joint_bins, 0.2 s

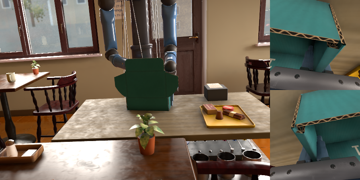R joints -31 -4 93 -18 -70 46, 449 -64 35, 42 -8 -91, 20 98 0, 14. L joints -5 -3 90 3 -62 -7, 500 170 24, 41 -8 -91, 20 98 1, 13. Torso joints 743. Base. Camera 1863 86 484, -96 -8 -26, -6 100 -7

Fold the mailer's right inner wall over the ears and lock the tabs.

127 129 128 127 126 128 72 128 128 128 128 128 128 27 128 128 128 128
